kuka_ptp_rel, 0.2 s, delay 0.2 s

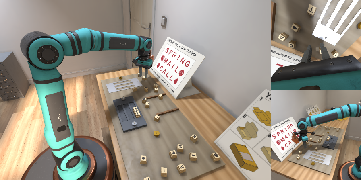R joints -38 3 102 0 75 -16, 547 384 899, 0 -1 -100, -82 57 0, 29. Camera 424 -503 1419, 6 81 -58, 100 -9 -2

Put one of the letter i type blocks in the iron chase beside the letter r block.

PTP_REL {A1 -0.13, A2 0.30, A3 -0.21, A4 0.19, A5 -0.12, A6 0.35}
